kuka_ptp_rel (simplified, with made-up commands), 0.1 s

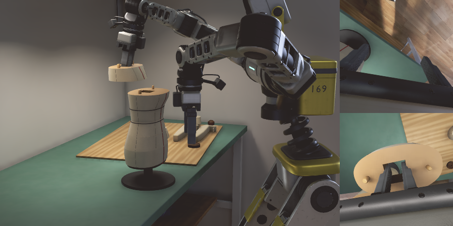R joints 118 27 -94 82 -78 99 77, 504 -130 338, 19 -8 -98, -38 -93 0, 22. L joints 132 54 -125 132 -71 76 -112, 320 200 199, 0 0 -100, 0 100 0, 110. Torso joints 379. Base. Camera 428 1486 524, -4 -98 -20, -100 4 0

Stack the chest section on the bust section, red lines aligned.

R: PTP_REL {A1 0.32, A2 -2.69, A3 0.54, A4 0.56, A5 0.83, A6 0.05, A7 3.71}
R: GRIP(28.5)
